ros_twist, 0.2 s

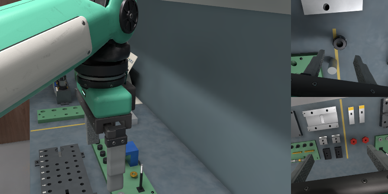R 461 -426 333, 0 0 -100, 0 100 0, 110. L 672 282 107, 0 0 -100, -28 -96 0, 60. Base. Camera 371 -747 568, 41 83 -38, 91 -42 6

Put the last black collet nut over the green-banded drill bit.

right_twist: {linear: {x: 0.000, y: 0.000, z: 0.000}, angular: {x: 0.00, y: 0.00, z: 0.00}}
right_gripper: {position: 0.110}
left_twist: {linear: {x: 0.005, y: -0.003, z: -0.142}, angular: {x: 0.00, y: 0.00, z: 0.60}}
left_gripper: {position: 0.060}
cmd_vel: {linear: {x: 0.000, y: 0.000}, angular: {z: 0.00}}
